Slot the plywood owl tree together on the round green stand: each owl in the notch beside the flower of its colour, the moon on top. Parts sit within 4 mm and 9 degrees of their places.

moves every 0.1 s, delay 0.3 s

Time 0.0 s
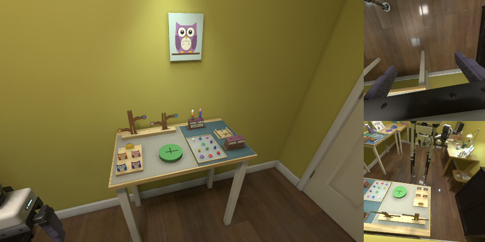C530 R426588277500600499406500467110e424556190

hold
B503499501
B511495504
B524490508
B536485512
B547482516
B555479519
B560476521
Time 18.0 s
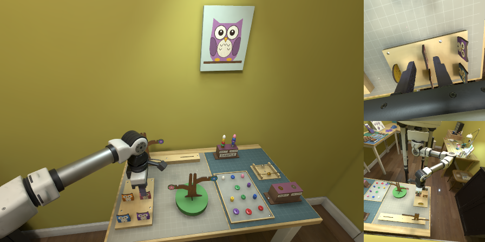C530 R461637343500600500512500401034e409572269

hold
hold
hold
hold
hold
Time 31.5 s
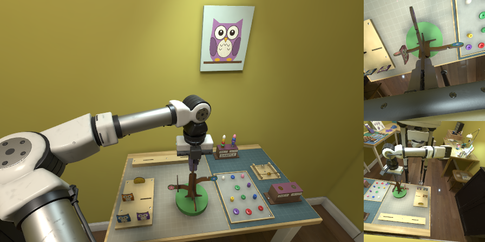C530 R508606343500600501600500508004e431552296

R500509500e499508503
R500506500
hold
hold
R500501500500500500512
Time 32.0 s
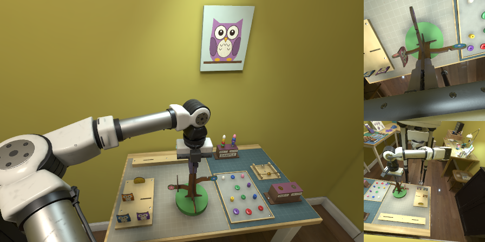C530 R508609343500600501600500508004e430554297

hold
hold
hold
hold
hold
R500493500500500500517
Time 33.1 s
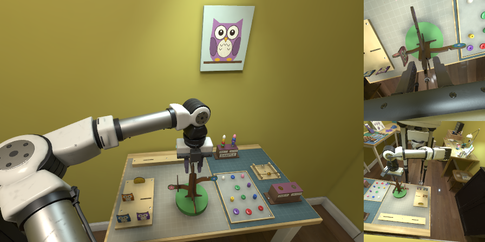C530 R508607343500600501600500508033e431553296

R446502501509531498500
R443520500509531497500
R447532500508531496500
R451537499508531495500
R453540499507532495500
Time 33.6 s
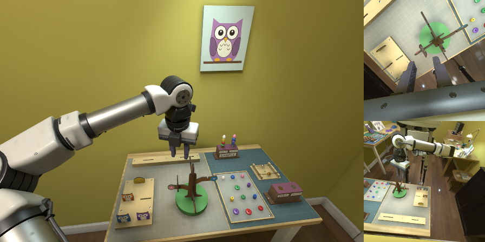C530 R494592343504599512595500470033e421556285

R453541499507532494500
R453541499506531494500
R453540498506531493500
R455539497504531493500
R457538497503529493500
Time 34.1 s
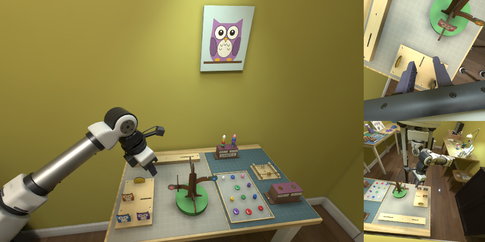C530 R468610343522596518565499424033e406586263

R466534498502524494500
R479528498502517496500
R490518499501510498500
hold
hold
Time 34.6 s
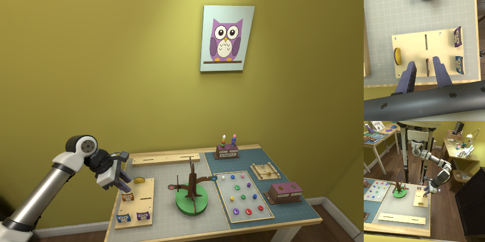C530 R447630341541591508521499402033e407606252

hold
hold
R501510499
R501520499500500500467
R501522499
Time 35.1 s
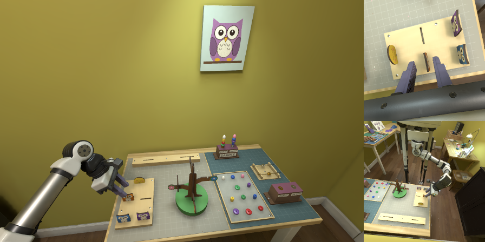C530 R444635340544590505512500401033e407608252

R500517499
R500510499
hold
hold
hold
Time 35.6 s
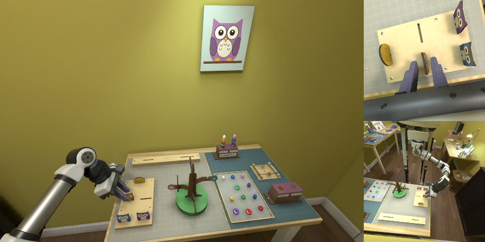C530 R444642340544590505512500401017e408612250

hold
R500488500e499496503
R503474500e498491506
R516463497
R531463494500501500500
R544469492
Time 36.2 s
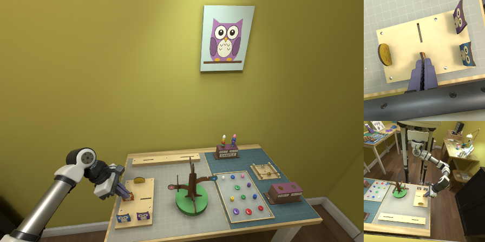C530 R444640340544590505512500401004e408612250

R551476491500501500500
R555481490500501499500
R556482490500502499500
R556482490
R556482490
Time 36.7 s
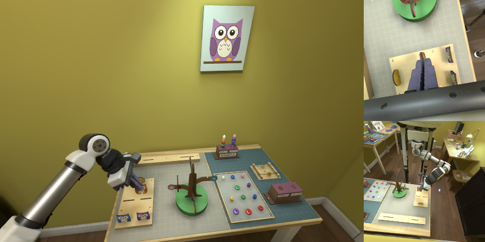C530 R463624337543590505511500401004e407606255

R556483489500501499500
R556486489
R554496490500501499500
R549505492
R532514494500501499500
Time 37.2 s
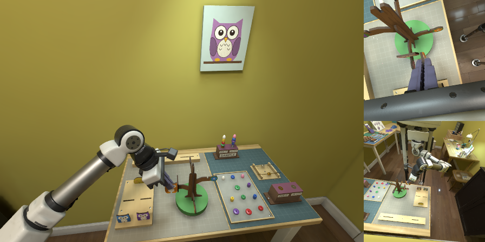C530 R492615332543590504509500400004e409600268

R515518497
R504514499
hold
hold
hold
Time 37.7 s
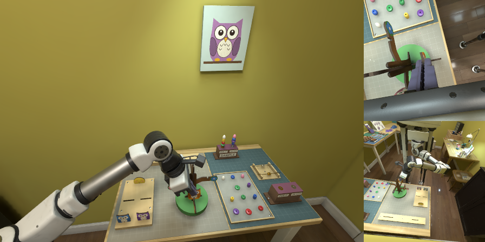C530 R509620329544590504508500400004e413598279

R500502500
R501503501
R501505500
R501505500
R500507500
R500508500
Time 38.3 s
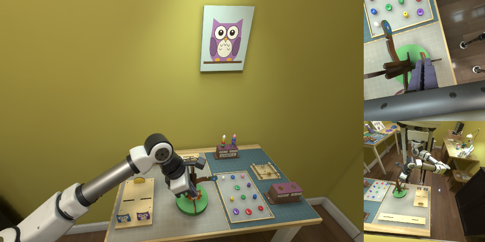C530 R509621329544590504508501400004e413600279

R500510500
R500510500
R500510500
R500510500
hold
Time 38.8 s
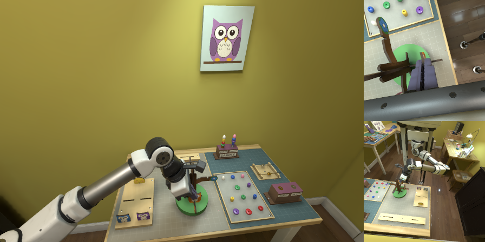C530 R509625329544590504508500400004e413602278

hold
R500502501
hold
hold
hold
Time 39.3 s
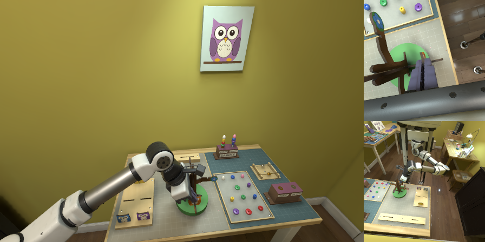C530 R509628329544590504508500400004e413604277

hold
hold
hold
hold
hold
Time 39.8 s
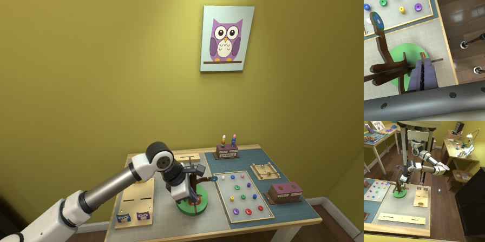C530 R509628329544590504508500400004e413604277

hold
R499502502500500500512
hold
hold
R500502501
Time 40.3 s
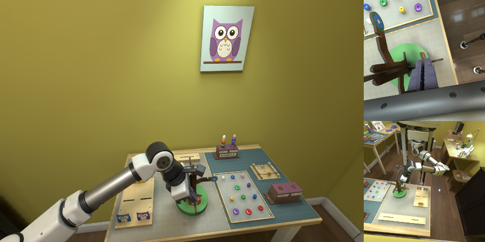C530 R509628329544590504508500400004e413604277

hold
hold
R500499500501500500518
R500492501
R500480500
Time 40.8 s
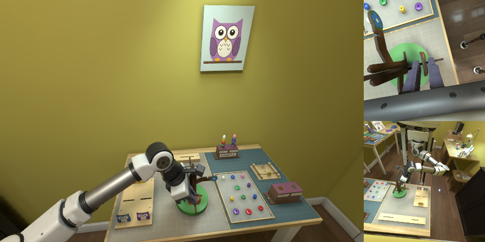C530 R509629329545589503508500400016e413604277

R493468499500499503500e499480507
R483461498499499507500
R468468496499499510500
R454484494499499510500
R445502492499499510500
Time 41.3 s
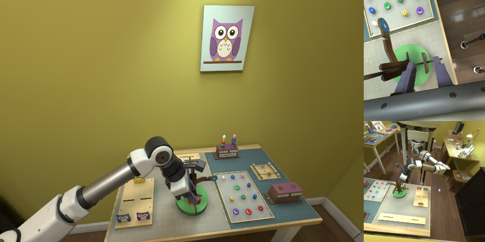C530 R508622329543590504508501400034e413599278

R443513492499499511500
R444519492498499511500
R446522493498499511500e490491462
R446524493499499511500e491484459
R446524493499499511500e493489462
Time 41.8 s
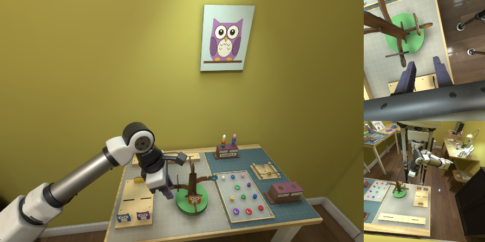C530 R486615326527596504510501401034e408591267

R447523493499499511500
R449522494499499510500
R460520495499500509500
R476519496499500506500
R489514499
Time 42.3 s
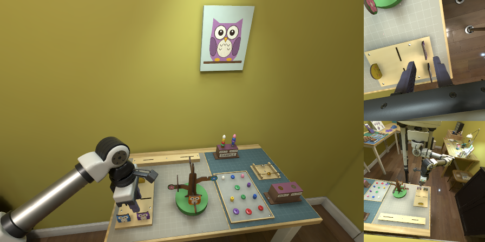C530 R459627322509600501512500401034e404588248

hold
R499501500500500501500
hold
hold
R501510500
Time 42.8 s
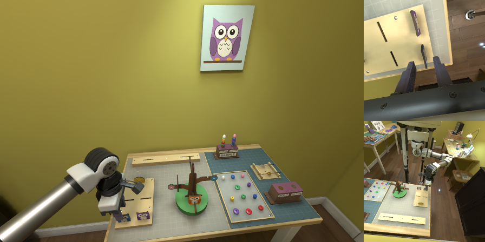C530 R446634320501600500512500401034e404589242

R501519501500500500467
R501521501
R500516500
R500509500
R500504500
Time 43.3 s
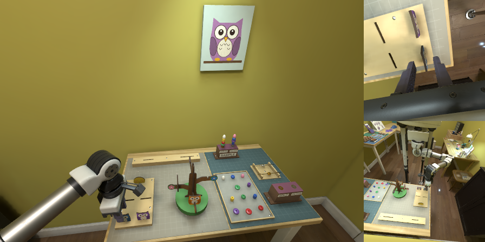C530 R447638320500600500512500401034e404590242

hold
hold
hold
hold
hold
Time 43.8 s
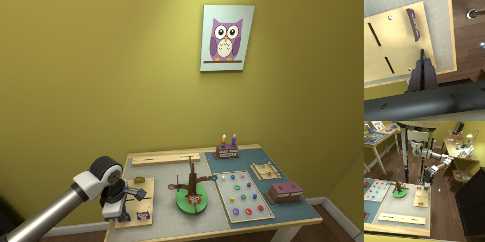C530 R447643320500600500512500401004e404592242

R500488500
R501474500500498500500
R506458502500491500500
R513450504500483500500
R523448507500478500500e503448519
R533451510500476499500
R540455512500475499500
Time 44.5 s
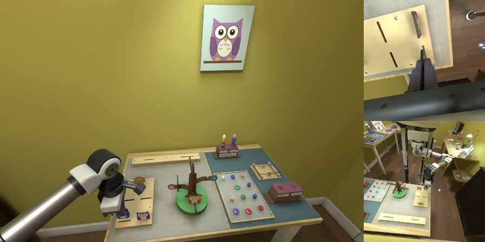C530 R448633321500600500517500401003e404587243

R544459514499476499500
R547463515499476500500
R550465515500476500500e521465542
R551467515500475500500e524470542
R551468516500475499500e528469540
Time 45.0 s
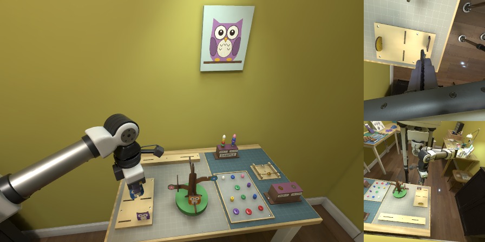C530 R464609326500600500554500416003e407565257

R552471517500476499500e532471540
R553474517500476500500e533483545
R555481517500476500500e536492548
R556489518500476500500e538500550
R554507517500475500500e536502543
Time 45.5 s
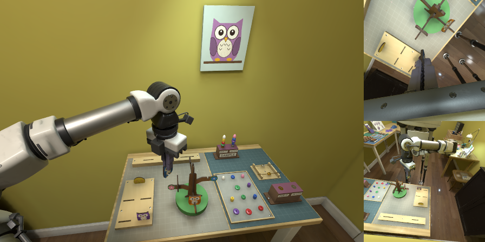C530 R490592334500600500584500446003e421548279

R547525515501476500500e530512538
R532540510501477500500e517521528
R518546506500480499500e507522518
R507540502500484499500e500516508
R502528500500490500500
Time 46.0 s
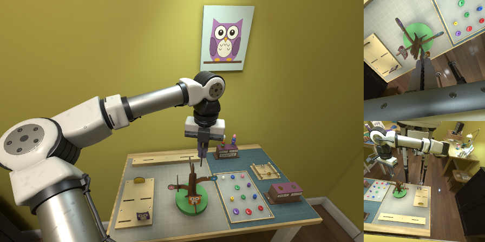C530 R517591343499600500599501486003e439547302

R501515499
R500505500
hold
hold
hold
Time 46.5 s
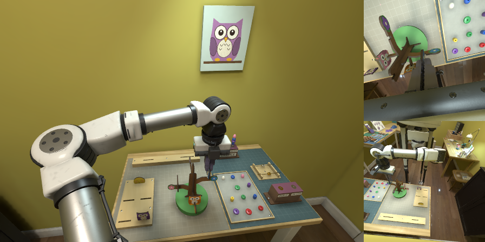C530 R522608345499600500600501509003e441555307

R500501500
R501502500
R501503500500501500500
R501503500
R500505500
R500507500
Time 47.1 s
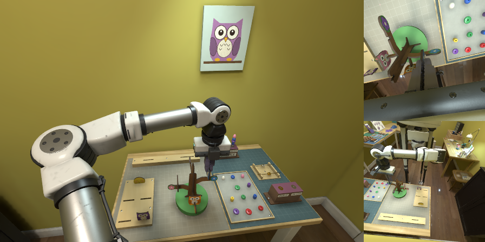C530 R522608345499600500600501509003e441555307

R500509500
R500510500
R500510500
R500509500
R500506500
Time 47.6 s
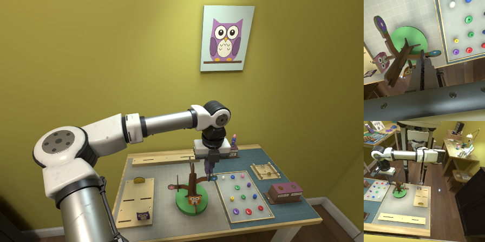C530 R522611345499600500600501508003e440556308

hold
hold
hold
hold
hold
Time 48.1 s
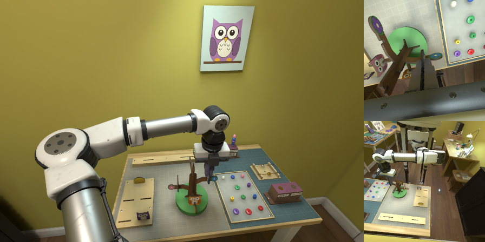C530 R522614345499600500600501508003e440557308

hold
hold
hold
hold
hold
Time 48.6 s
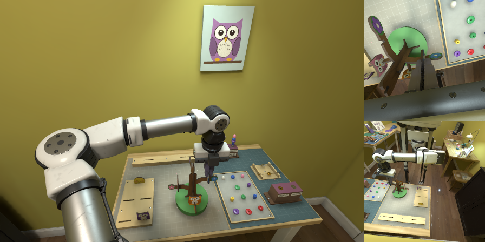C530 R522614345499600500600501508003e440557308

hold
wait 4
R499502500500500500512
hold
hold
R500502500
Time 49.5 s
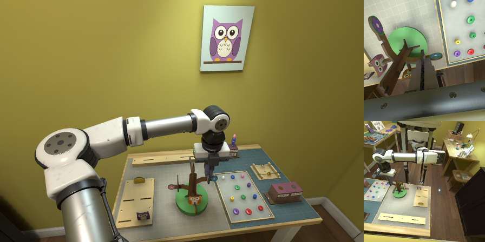C530 R522614345499600500600501508003e440557308

R501499500500500500518
R500489500500501500500
R500476501500502500500
R497460500500510500500
R493449498500520500500
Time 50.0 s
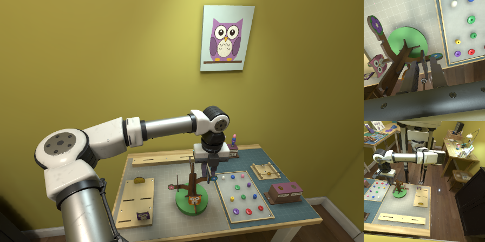C530 R522615345499600500600501508029e440558308

R479452492500528500500
R464464487500530500500
R452489483500530500500
R448513481500530500500e459520465
R449532481500531501500e459525462
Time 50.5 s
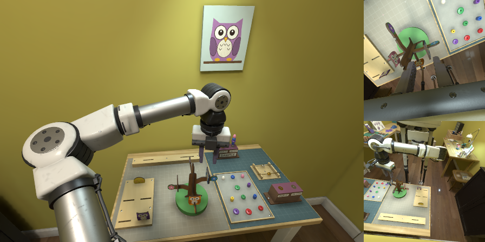C530 R519596343500600500599500484033e439552304

R452539482500531501500e463519457
R455542483500531500500e467521456
R455543483500530500500
R455543483500530500500
R456543484500530500500
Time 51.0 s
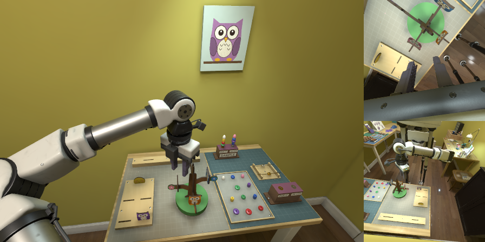C530 R494602334500600501577501436033e420561286

R458541485500529500500
R462539486500528501500
R472532489500522501500
R484525494500514501500
R493515497500507500500
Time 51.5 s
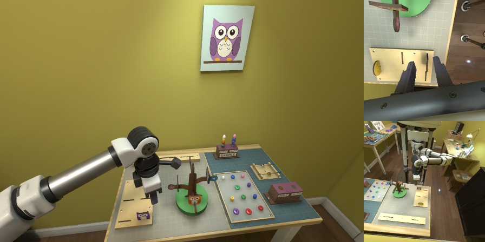C530 R472623326501600500534500406033e407579264

hold
hold
hold
hold
R500510501
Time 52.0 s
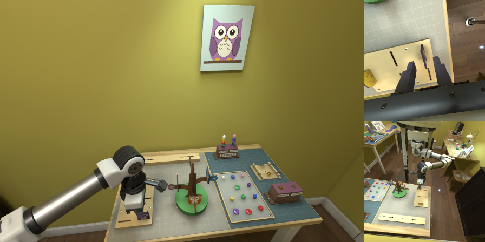C530 R463635322500600500512500401033e405587254

R501519502500500500467
R501522501
R500516500
R500509500
hold
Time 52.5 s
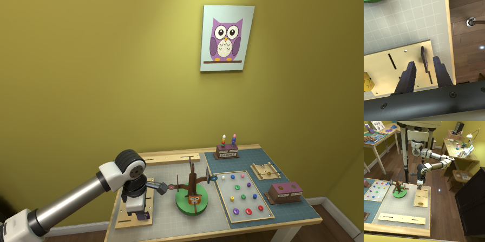C530 R464639323500600500512500401033e405588255

hold
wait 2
R500489500
R501474501
R507460505
R514453511
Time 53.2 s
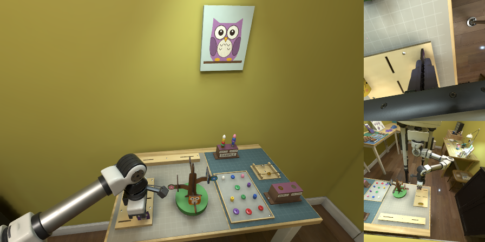C530 R464642323500600500512500401003e405590255

R523454519e510464535
R530458524500501500500e515457540
R535463528e520460544
R537466530
R539469531500501499500
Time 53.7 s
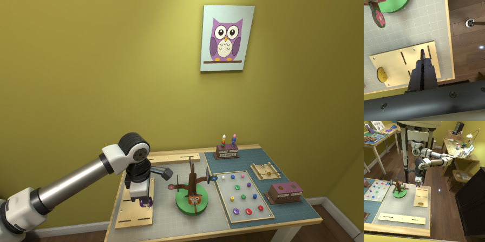C530 R469624327500600500512500401003e407579263

R539470531
R539471532
R539472532
R540480532
R537491529501501500500
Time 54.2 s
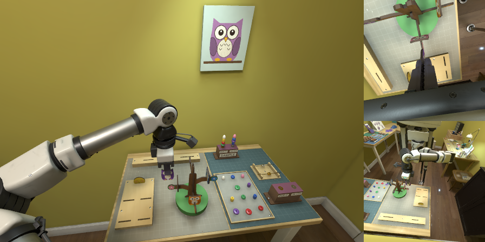C530 R488606342501600500510500401003e419563285

R525506520
R512515510
R503514503
hold
hold
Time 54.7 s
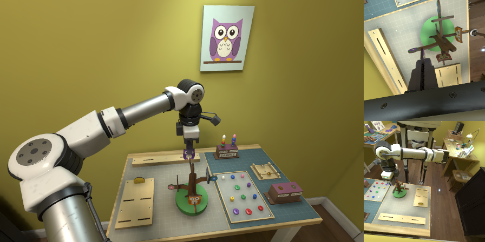C530 R506599357500600500509500400003e435557303

hold
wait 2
R500501500
R501503500
R501505500
R501505500
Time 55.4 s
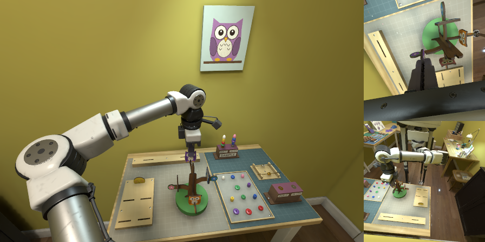C530 R506602357501600501509501400003e435559304

R500506500
R500507500
R500509500
R500511500
R500511500
